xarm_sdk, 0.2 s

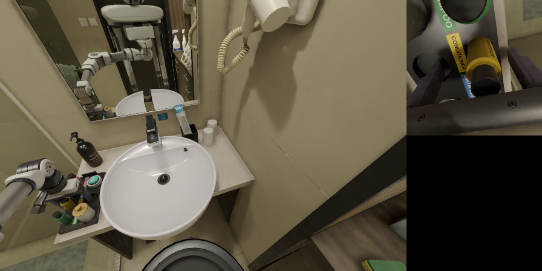R 616 470 25, 1 1 -100, -16 99 1, 88. Base. Camera 253 -13 649, 74 -12 -67, -16 -99 0
arm.set_servo_cartesian([615.7, 470.4, 25.2, 179.5, 0.5, -170.9])
arm.set_gripper_position(681)
base.move(0.0, 0.0, 0.0)

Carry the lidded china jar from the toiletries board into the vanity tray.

arm.set_servo_cartesian([615.2, 470.9, 68.1, 179.5, 0.5, -170.9])
base.move(-0.2, -0.1, 0.0)
